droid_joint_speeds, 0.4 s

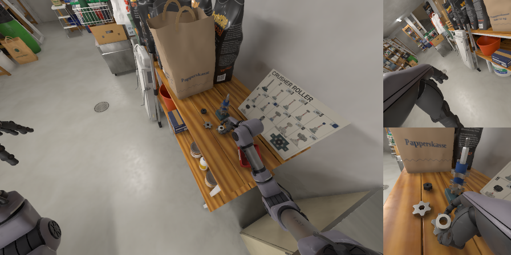R joints 10 22 106 22 -75 48, 554 -351 30, 18 43 -88, 85 -52 -8, 23, tips 14 20 124, 23 72 125, 5 44 64, -12 41 57, -28 39 52. L joints 54 27 96 28 -113 3, 592 425 310, 0 0 -100, -100 0 0, 96, tips 15 12 123, 26 -105 124, 5 -106 125, -16 -106 122, -40 -102 103. Torso joints 801. Base. Camera 226 -25 682, 52 -20 -83, -36 -93 0

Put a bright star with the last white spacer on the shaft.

[0.42, 0.13, 0.06, 0.10, -0.46, 0.14, 0.92, 0.003, 0.029, -0.010, -0.002, -0.026, -0.011, 0.000, 0.000, 0.000, 0.000, 0.003, -0.002, 0.000, 0.000, 0.000, 0.00, 0.00, 0.00, 0.00, 0.00, 0.00, 0.00, 0.000, 0.000, 0.000, 0.000, 0.000, 0.000, 0.000, 0.000, 0.000, 0.000, 0.000, 0.000, 0.000, 0.000, 0.000, 0.000, 0.000, 0.000, 0.000]
